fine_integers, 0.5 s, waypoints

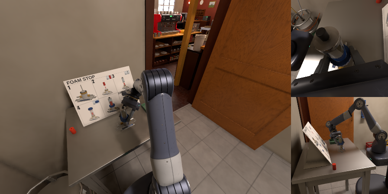R 465 51 67, -39 63 -67, 86 52 0, 54. Camera 19 117 580, 70 -33 -63, -43 -91 0
46455,5067,6667,-11637,-20549,-5115,5429

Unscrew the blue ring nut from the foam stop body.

46704,5276,6648,-17474,-17013,-7800,7172
